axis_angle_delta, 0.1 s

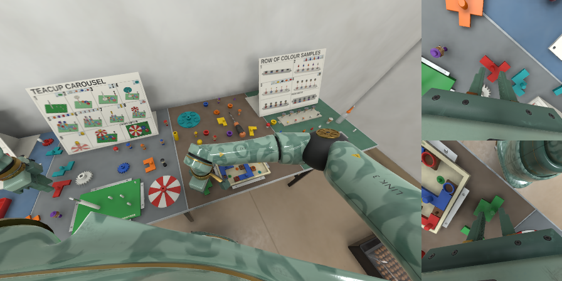R 318 75 38, 1 -1 -100, -98 19 -1, 28. L 198 655 55, -2 1 -100, 61 79 -1, 28. Base. Camera 133 14 582, 59 11 -80, 19 -98 0

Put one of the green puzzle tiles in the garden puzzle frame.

right position: -0.2 0.0 -1.1; rotation: 0.98 -0.20 -0.01 0.1; gripper: 2.0
left position: 0.0 0.0 0.0
base: 0.0 0.0 0.0
